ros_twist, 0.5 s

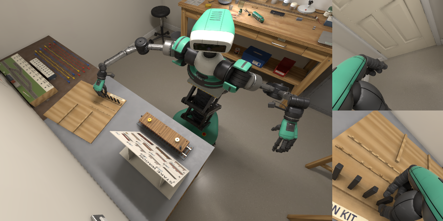R 582 -569 888, 1 0 -100, 98 20 1, 5, tips 15 33 125, 15 63 126, 7 43 74, -10 40 66, -21 39 59. L 240 539 1029, 0 0 -100, -90 -43 1, 96, tips 15 12 123, 21 -106 124, 4 -106 125, -13 -107 122, -28 -104 102. Base. Camera 825 348 1826, -39 -39 -84, -65 76 -5

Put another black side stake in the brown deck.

right_twist: {linear: {x: 0.000, y: 0.000, z: 0.000}, angular: {x: 0.00, y: 0.00, z: 0.00}}
right_gripper: {position: 0.000}
right_thumb: {thumb_x: 0.001, thumb_y: 0.014, thumb_z: -0.003}
right_index: {index_x: 0.005, index_y: -0.023, index_z: -0.005}
right_middle: {middle_x: 0.000, middle_y: 0.000, middle_z: 0.000}
right_ring: {ring_x: 0.000, ring_y: 0.000, ring_z: 0.000}
right_little: {little_x: 0.000, little_y: 0.000, little_z: 0.000}
left_twist: {linear: {x: 0.000, y: 0.000, z: 0.000}, angular: {x: 0.00, y: 0.00, z: 0.00}}
left_gripper: {position: 0.096}
left_thumb: {thumb_x: 0.000, thumb_y: 0.000, thumb_z: 0.000}
left_index: {index_x: 0.000, index_y: 0.000, index_z: 0.000}
left_middle: {middle_x: 0.000, middle_y: 0.000, middle_z: 0.000}
left_ring: {ring_x: 0.000, ring_y: 0.000, ring_z: 0.000}
left_little: {little_x: 0.000, little_y: 0.000, little_z: 0.000}
cmd_vel: {linear: {x: 0.000, y: 0.000}, angular: {z: 0.000}}
